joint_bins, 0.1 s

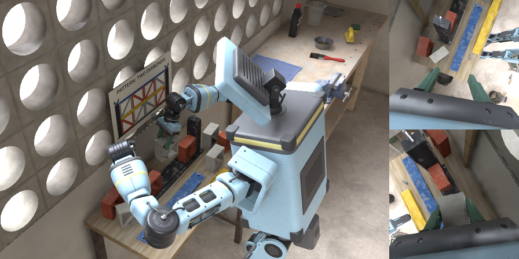R joints 88 16 -75 86 -103 77 -6, 512 30 208, 10 37 -92, 96 -30 -1, 50. L joints 113 77 -88 111 -71 88 -45, 400 364 311, 4 -29 -96, -99 -16 0, 68. Torso joints 494. Base. Camera -373 1205 1453, 41 -67 -62, -85 -53 1

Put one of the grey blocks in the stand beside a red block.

124 121 123 118 129 125 110 92 128 128 128 128 128 128 128 157 128 128 128 128
